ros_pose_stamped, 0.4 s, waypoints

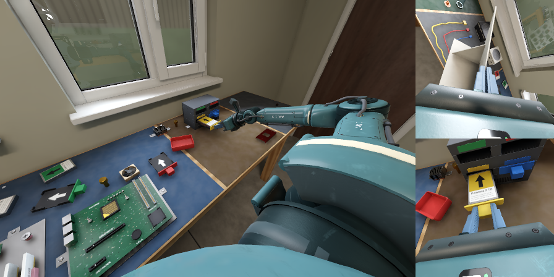R 518 -513 64, 81 10 -58, 12 -99 0, 27. L 245 545 437, 71 27 -65, 66 -56 50, 2. Base. Head -42 38. Camera 94 -57 462, 59 -52 -62, -67 -75 0
right_pose: {position: {x: 0.5182, y: -0.5128, z: 0.0637}, orientation: {x: -0.888, y: -0.053, z: -0.456, w: 0.030}}
right_gripper: {position: 0.0268}
left_pose: {position: {x: 0.2445, y: 0.5453, z: 0.4370}, orientation: {x: 0.781, y: 0.463, z: 0.413, w: 0.073}}
left_gripper: {position: 0.0023}
base: {forward: 0.0000, left: 0.0000, turn_left: 0.000}
head: {pan: -0.729, tilt: 0.665}

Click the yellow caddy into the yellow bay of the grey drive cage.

right_pose: {position: {x: 0.5262, y: -0.5088, z: 0.0623}, orientation: {x: -0.889, y: -0.028, z: -0.457, w: 0.017}}
right_gripper: {position: 0.0011}
left_pose: {position: {x: 0.2444, y: 0.5446, z: 0.4380}, orientation: {x: 0.780, y: 0.463, z: 0.414, w: 0.075}}
left_gripper: {position: 0.0003}
